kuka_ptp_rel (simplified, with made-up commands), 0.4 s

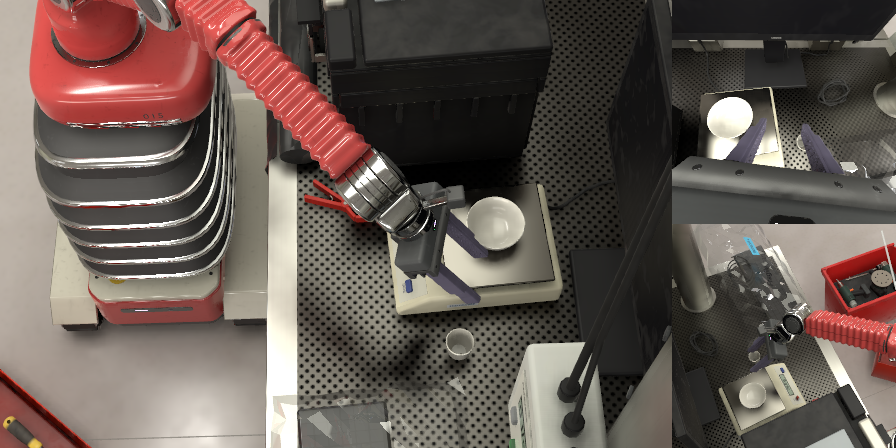R joints -42 48 58 25 48 -48, 589 635 157, 13 55 -83, 97 -23 0, 65. Camera 1271 473 1696, -45 -2 -89, 2 100 -4

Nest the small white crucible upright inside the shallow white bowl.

PTP_REL {A1 3.99, A2 2.75, A3 -0.16, A4 6.45, A5 -3.19, A6 -7.21}
